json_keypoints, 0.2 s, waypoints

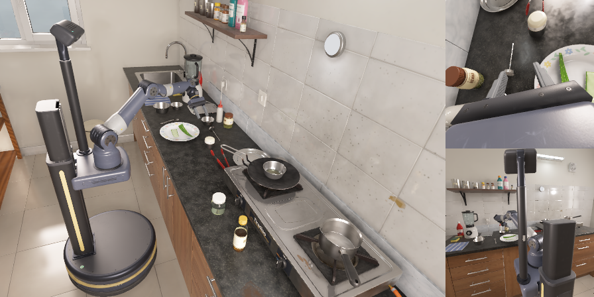R 681 141 119, 21 -68 -70, -95 -30 0, 58. Base. Camera 55 -1456 931, 38 76 -53, 91 -40 8
{"arm": {"points": [655.6, 222.3, 203.6, 718.6, 152.6, 119.2, 643.8, 129.3, 119.0]}, "base": [0.0, 0.0, 0.000]}

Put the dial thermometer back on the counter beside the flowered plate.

{"done": true}
